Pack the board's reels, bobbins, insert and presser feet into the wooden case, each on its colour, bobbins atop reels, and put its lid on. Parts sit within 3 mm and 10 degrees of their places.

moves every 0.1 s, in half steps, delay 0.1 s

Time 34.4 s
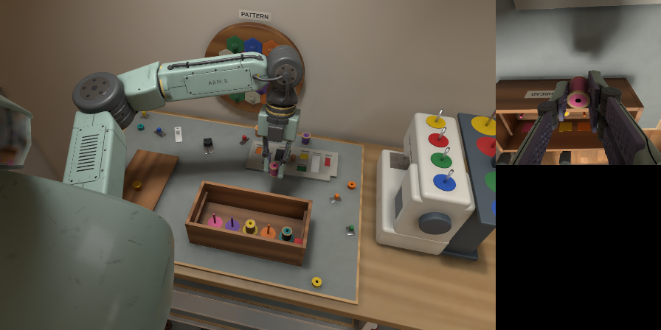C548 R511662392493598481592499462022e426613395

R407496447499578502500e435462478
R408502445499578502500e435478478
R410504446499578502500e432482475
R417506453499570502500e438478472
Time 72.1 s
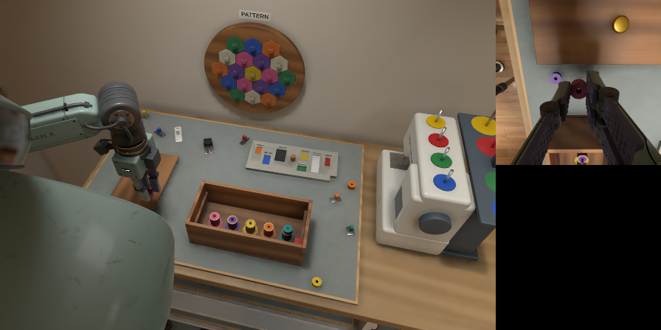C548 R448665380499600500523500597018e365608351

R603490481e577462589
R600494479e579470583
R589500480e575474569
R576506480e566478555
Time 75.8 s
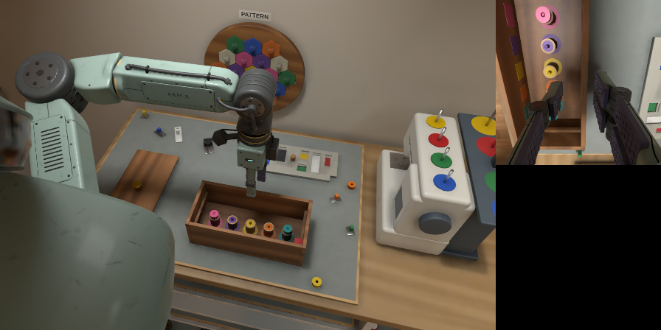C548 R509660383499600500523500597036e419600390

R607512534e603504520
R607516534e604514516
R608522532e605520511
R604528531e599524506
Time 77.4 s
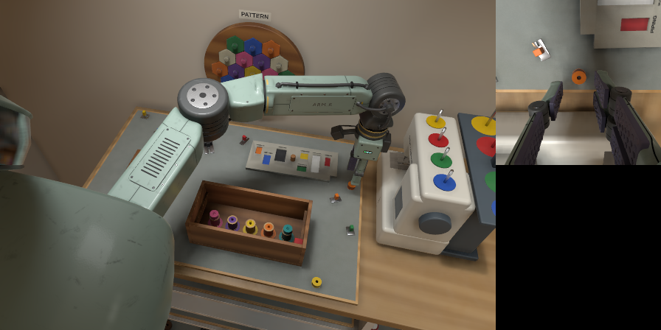C548 R568677401500600500523500597036e479614389

R500550503
R499554502
R500536500500500500476
R499518502
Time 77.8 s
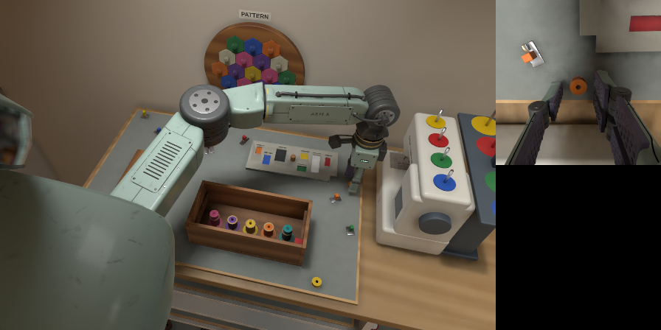C548 R568687402500600500523500597035e479619389

R500510500
R500504500
hold
hold
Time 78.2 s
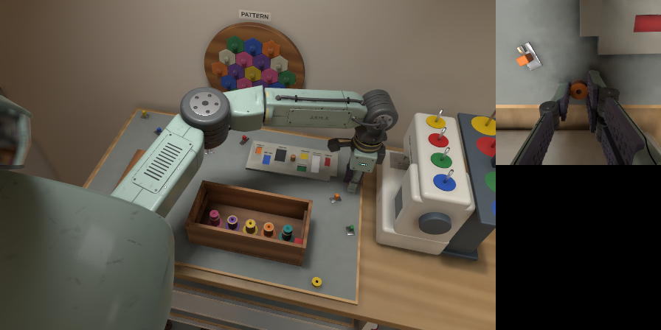C548 R568688402500600500523500597018e479620389

hold
R500500500500500500492
hold
hold
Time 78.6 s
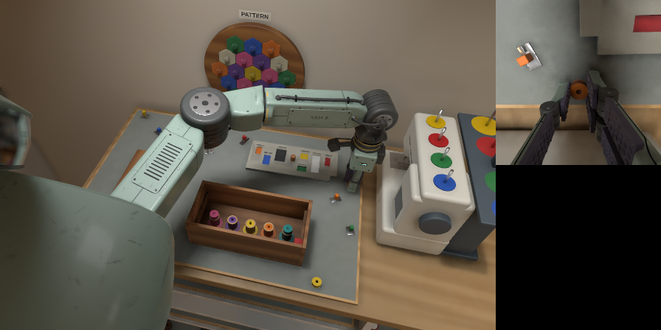C548 R568688402500600501523500597018e479620389

R500486500e498488499
R498470499e497476497
R491450495
R480438489
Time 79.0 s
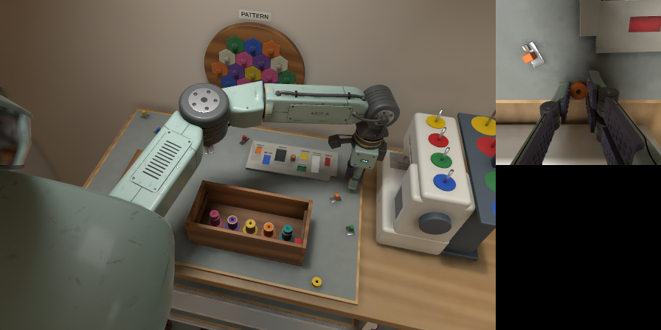C548 R568682401500600501523499597018e478616389

R461434475
R442444463e436458515
R424454453e425456516
R415460449
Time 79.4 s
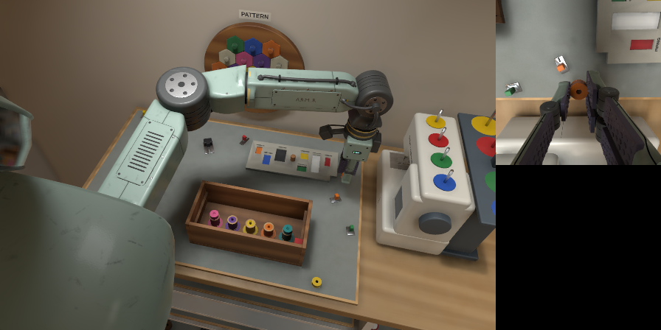C548 R556670394500600501523499597018e466607392

R411464445
R411470445
R411478445e418474502
R409488443e419476498
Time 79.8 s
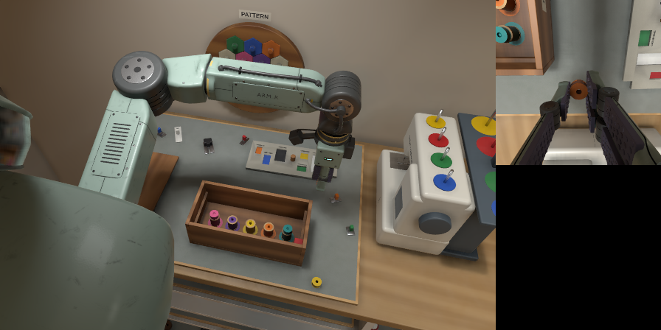C548 R535663381500600502523498597018e448601394

R408496442e420484496
R408504442e421490495
R418508448e430494494
R429508454e441498493
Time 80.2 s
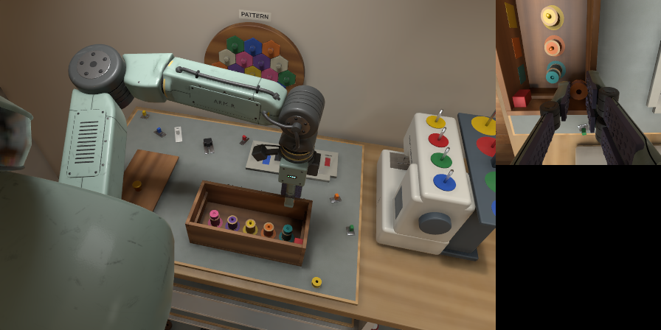C548 R519663371500600501523499597018e431598392

R449506468e455498494
R470504480
R489502491
R497502497
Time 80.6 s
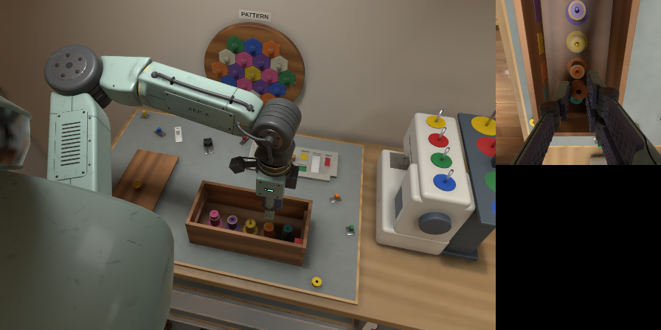C548 R512664366500600501523499597018e425598391

hold
hold
R500518500
R501538498
R501552498
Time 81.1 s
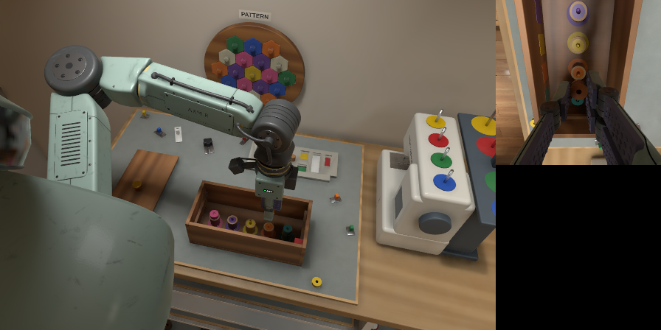C548 R512667366499600501523500597018e426600392

R500552500
R500542500e502518507
R500528500e500506503
R500516500
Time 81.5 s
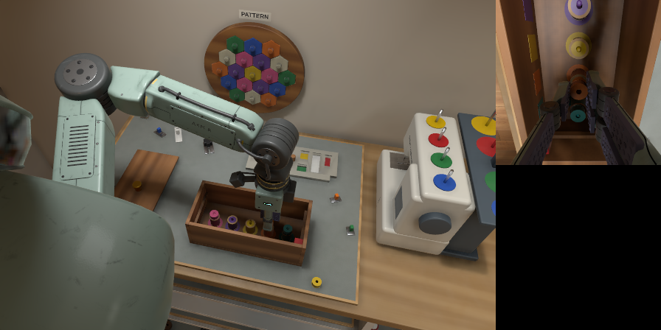C548 R512676366499600501523500597018e427604393

R500510500
hold
hold
hold
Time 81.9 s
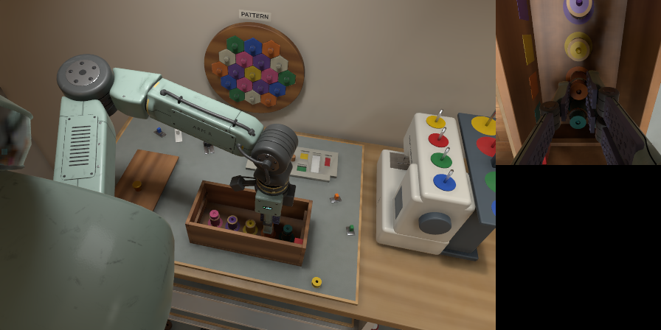C548 R512678366499600501523500597018e427604393

R500500500500500500510
R500500500500500500509
hold
hold
hold
